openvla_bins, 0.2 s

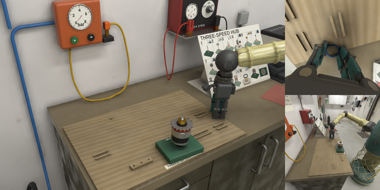R 318 70 1123, -1 86 51, 6 -51 86, 40. Camera 654, 1 -86 -51

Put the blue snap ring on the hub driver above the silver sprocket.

128 128 129 128 128 128 2
